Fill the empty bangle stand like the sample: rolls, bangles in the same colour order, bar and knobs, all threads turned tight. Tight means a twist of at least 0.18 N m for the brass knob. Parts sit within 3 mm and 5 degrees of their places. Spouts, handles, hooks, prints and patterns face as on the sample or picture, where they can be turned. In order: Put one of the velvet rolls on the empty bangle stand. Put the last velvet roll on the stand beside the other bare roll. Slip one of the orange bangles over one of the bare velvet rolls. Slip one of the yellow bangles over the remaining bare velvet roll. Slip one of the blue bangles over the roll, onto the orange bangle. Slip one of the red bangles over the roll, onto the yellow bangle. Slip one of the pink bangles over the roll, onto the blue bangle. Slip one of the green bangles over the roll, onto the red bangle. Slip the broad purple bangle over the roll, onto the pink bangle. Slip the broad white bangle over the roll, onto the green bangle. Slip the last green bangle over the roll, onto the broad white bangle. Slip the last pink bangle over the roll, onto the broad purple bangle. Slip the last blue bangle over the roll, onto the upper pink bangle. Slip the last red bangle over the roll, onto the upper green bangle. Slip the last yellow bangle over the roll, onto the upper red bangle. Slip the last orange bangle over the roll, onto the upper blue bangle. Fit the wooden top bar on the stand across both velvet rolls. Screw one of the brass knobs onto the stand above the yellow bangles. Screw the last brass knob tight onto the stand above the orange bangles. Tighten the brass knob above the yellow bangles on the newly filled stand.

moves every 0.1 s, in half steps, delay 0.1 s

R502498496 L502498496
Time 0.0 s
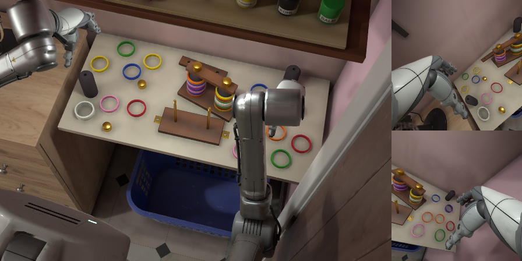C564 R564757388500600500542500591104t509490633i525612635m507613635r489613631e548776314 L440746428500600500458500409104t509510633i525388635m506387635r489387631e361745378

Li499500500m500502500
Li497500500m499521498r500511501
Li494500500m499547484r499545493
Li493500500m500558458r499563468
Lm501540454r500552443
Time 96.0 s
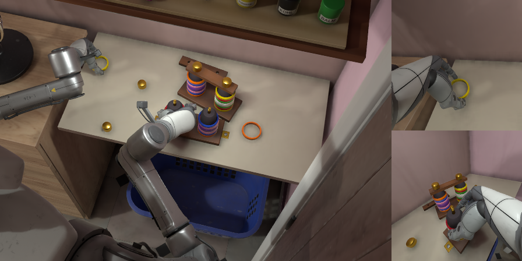C564 R499798413481572567597503525041t512510634i516586635m507547576r489543568e515788295 L434819467536593512533499406038t512488634i516414636m507453580r489456571e352773385

R517434493500502500500t500499500m500500503r500500502e519488521 Lt500501500i500501500
R535426489500506500500t500501500r500500502e521486520 Lt500498500i500502500m500500499r500500499
R563438487500512500500t500502500m500500502r500500502e527486514 Lt500498500m500500497r500500498
R585454487500516500500e531486505 L500500496t500497500i500503500r500500497
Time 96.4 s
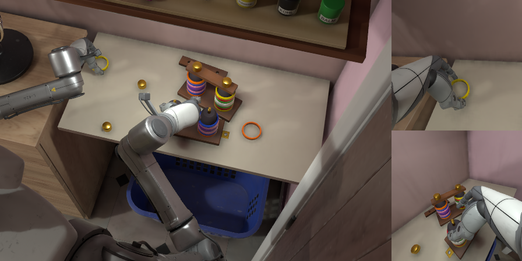C564 R503785412482572567597503523046t512507634i516592636m507547579r489543570e518786299 L434819468536593511533499406038t512489634i516416635m507453580r489456571e352773385

R598466489500518500500e534484499 L502482496m500500497
R600474488500520500500e533484497 L506460492
R598490487500522500500e530486493 L521442481500506500500t500497500r500500499
R597508486501522498500e524490488 L537436467500514500500t500497500i501503500
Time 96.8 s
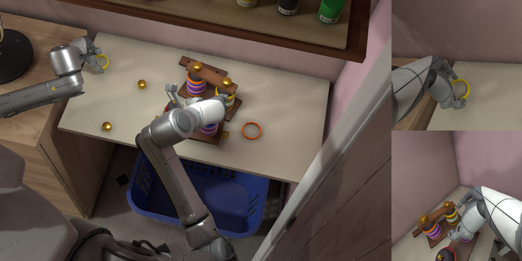C564 R523778410491572569599503510045t512509634i516593636m507547580r489543571e525783298 L435815467536593512533499406037t512488634i516416635m507453576r489456568e352773386

R589534489501522498500e512498481 L553436453500522500500t500497500
R575560489501522498500e501504480 L564440445500524500500
R561580491500522500500e491510482 L570440442500526500500
R548588493500520500500e485512486 L571444440499526502500
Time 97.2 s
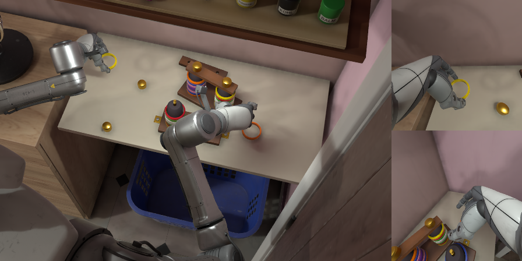C564 R543784408502572569600503494045t512509634i516593636m507547580r489543571e528782294 L445802458537593507520499402037t512488634i517417636m507453576r489456568e353771389

R541590494501520498500e482510491 L570442442500526500500
R537586494501518498500e481510497 L570442442498526499500
R528574494500514500500e484508501 L570442442498528499500
R521560495500512500500e487506504 L571446440500528500500
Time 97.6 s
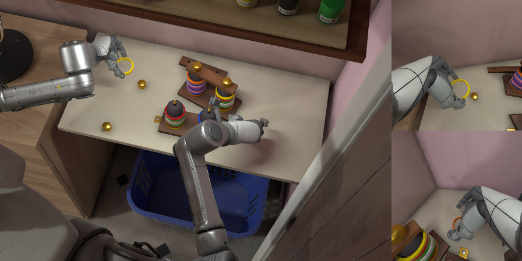C564 R553803407512572569598503480045t512509634i516593636m507547580r489543571e525785292 L461790446538593500502499400037t512488634i517417636m507453576r489456568e360768394

R513546496500510500500 L572452438500526500500
R511536497500506500500 L575460437498526499500e554484521
R506522496500504500500 L579472433498528499500e557486516
L579484433500528500500e560490510
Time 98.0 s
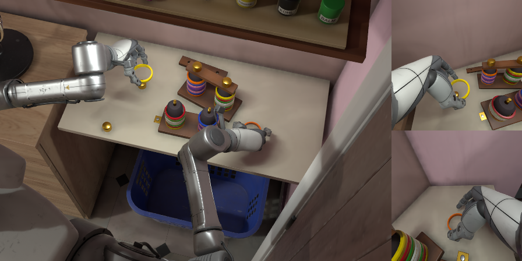C564 R557814406516572567596503473045t512509634i516593636m507547580r489543571e523786292 L477780432537593493482499402037t512488634i517417636m507453576r489456568e371765398

L578496434500526500500
L572504438498524499500
L556506452499520497500
L537506467501514498500
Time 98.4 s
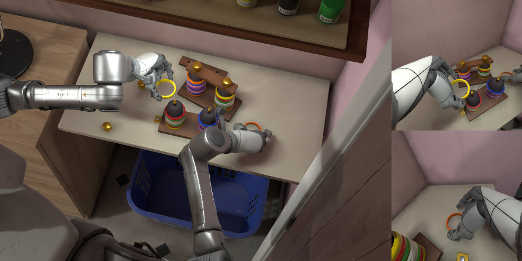C564 R558816406517572567596503472045t512509634i516593636m507547580r489543571e522786292 L494779418534593485463499407037t512488634i517417636m507453576r489456568e384764399

L515504483
L504500493
hold
hold
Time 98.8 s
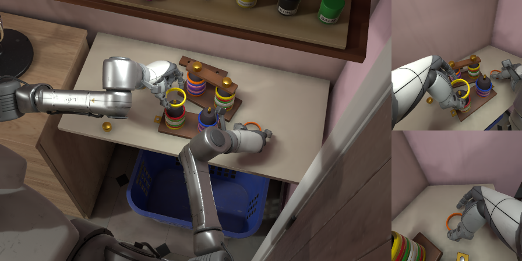C564 R558815406517572567596503473045t512509634i516593636m507547580r489543571e522786292 L499780414533593484457499410037t512488634i517417636m507453576r489456568e387765398

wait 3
L496500500
hold
L496498500
hold
